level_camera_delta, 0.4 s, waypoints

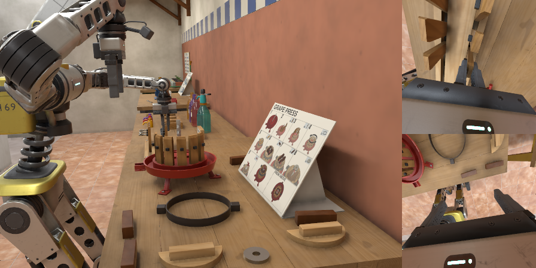R -208 73 845, 0 100 0, 14 0 -99, 110. L -178 328 1610, 0 100 1, 99 0 14, 11. Base. Camera 445, -1 22 98, 100 3 0

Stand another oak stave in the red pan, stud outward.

R500499500 L504447491500500500489 B500500500
